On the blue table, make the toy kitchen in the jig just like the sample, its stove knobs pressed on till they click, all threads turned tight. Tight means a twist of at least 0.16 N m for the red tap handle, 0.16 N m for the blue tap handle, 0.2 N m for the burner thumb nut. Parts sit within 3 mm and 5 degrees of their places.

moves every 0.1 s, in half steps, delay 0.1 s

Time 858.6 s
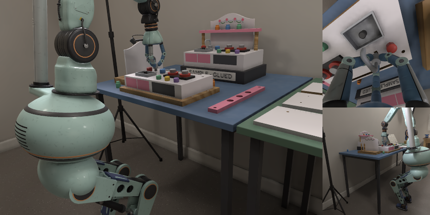C519 R492546540503600503525497597016t500484646i513508646m485508646e445424493

hold
hold
hold
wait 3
R499500499501496499500
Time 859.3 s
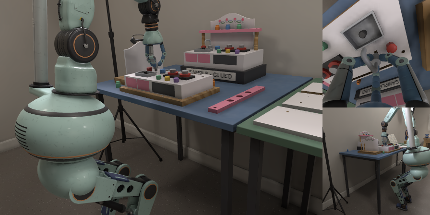C519 R492546540502600502524497597016t500484645i513508646m485508646e445424494

R496504498502490496500
R496506498500490494500
R499504501m522488486
R500504500501500499500
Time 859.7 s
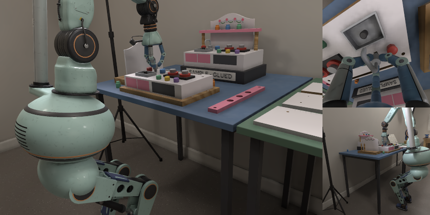C519 R492547540505600503519496598016t500484645i513508646m485508646e445424493

R500504500
R500504500
R500504500
R500506500
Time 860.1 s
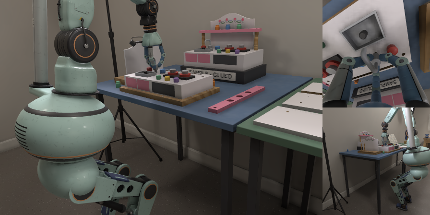C519 R492548540505600504519495598016t500484645i513508646m485508646e445424493

R500508500
R500510500
R500512500
R500510500
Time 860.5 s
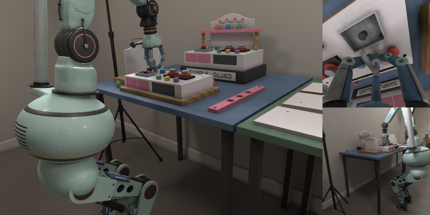C519 R492550540505600503519496598016t500484645i513508646m485508646e446424494

R500508500
hold
R500502500
hold
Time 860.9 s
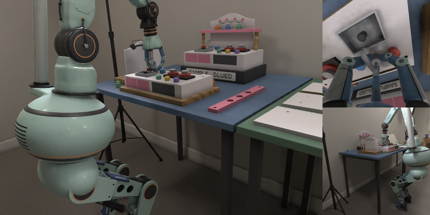C519 R492551540505600503519496598016t500484645i513508646m485508646e447425495

hold
Rt499512494i483493490m520490488
Rt500505498i492497497m509496496
Rt500499500i501500500m499500500
Rt500497500i502501500m498501500
Ri502501500m498501500
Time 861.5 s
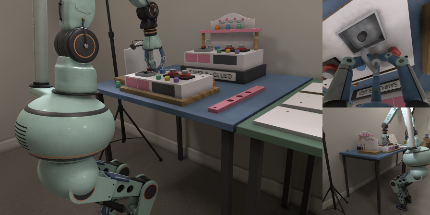C519 R492551540505600504519496598018t500483646i514508646m484509647e447425495

hold
Ri502501500
R501488499i502502500
R503472497
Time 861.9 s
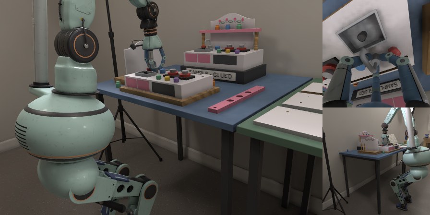C519 R492551540505600504519495598022t500481646i515508646m481510647e447425495

R504454496t500499501i502501501
R506442495t500498501i502501501
R505444493m500501500
R506452495
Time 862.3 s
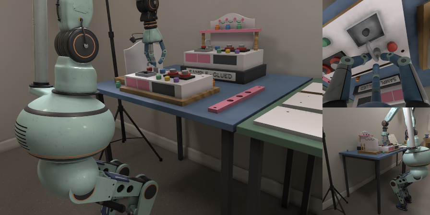C519 R493542539505600504519495598024t500480646i517510646m482510647e442423490

R503470497t500499500i501500500
hold
hold
hold
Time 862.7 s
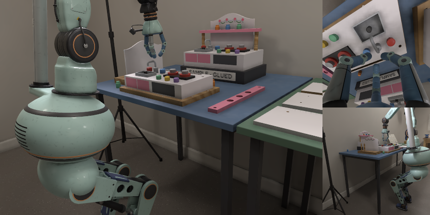C519 R493535538505600504519495598026t500479646i518511647m482511647e439422487

hold
R498488521500498500500t500499500i501501500m499500500
R494476546499498501500
R488462573499498501500
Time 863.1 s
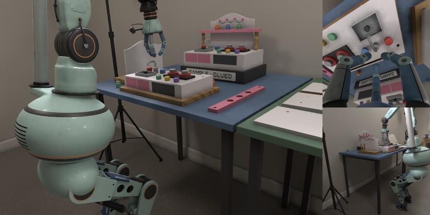C519 R493533542505600503518496598027t500478646i519511646m481511647e439422487

R484450596499496501500
R484442610
R481444612500496503500
R476450616500496503500
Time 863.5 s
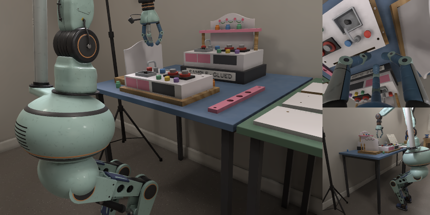C519 R490522563505600502516497599028t500478646i519511647m481511647e443424493

R470458619500496503500
R463468620500496503500
R460478620500494503500
R459490621501494504500
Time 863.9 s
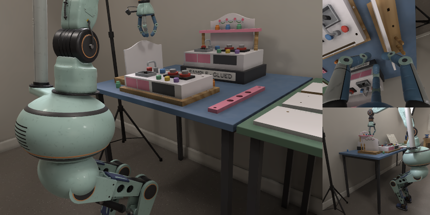C519 R483514589503600500513499599028t500478646i519511647m481511647e448429508

R462506619501494504500
R484542604501494501500
R506574587501496501500
R524586559500496503500
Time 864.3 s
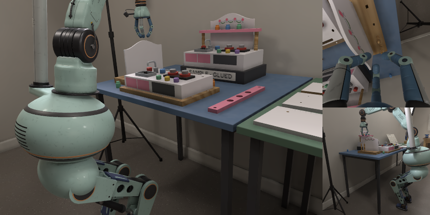C519 R477519613501600500509500600028t500478646i519511647m481511647e451441528

R531584537
R527568521501498501500
R516548512503498500500
R508530506
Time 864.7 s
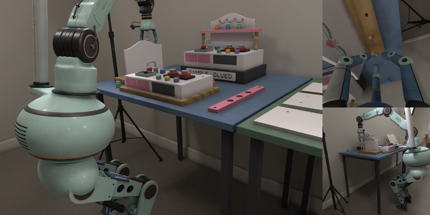C519 R482535620499600499507501600028t500478646i519511647m481511647e455452540

R503514500
R500506500
R500504500
hold
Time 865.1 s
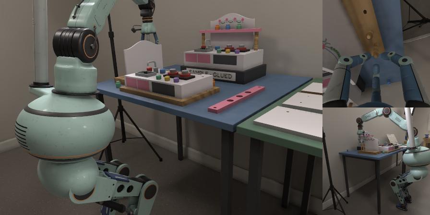C519 R483538621500600500507500600028t500478646i519511647m481511647e456454541

hold
hold
R500518500
R500536500
R503548500
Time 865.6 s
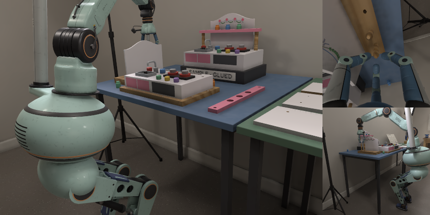C519 R483539621500600500507500600028t500478646i519511647m481511647e456454541

R503552500
R500554500
R500550500
R500538500
